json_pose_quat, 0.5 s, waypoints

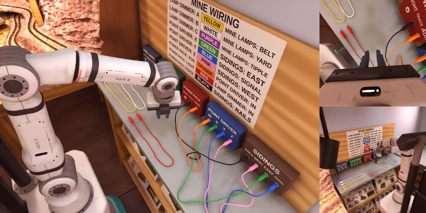R 465 -7 102, 11 23 -97, 89 -45 -1, 21. Camera 150 -527 727, 36 62 -69, 86 -52 -2
{"arm": {"position": [0.465, -0.007, 0.102], "rotation": [0.069, -0.845, -0.520, -0.106], "gripper": 0.021}}

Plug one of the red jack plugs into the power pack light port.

{"arm": {"position": [0.424, 0.110, 0.077], "rotation": [0.096, -0.704, -0.698, -0.092]}}
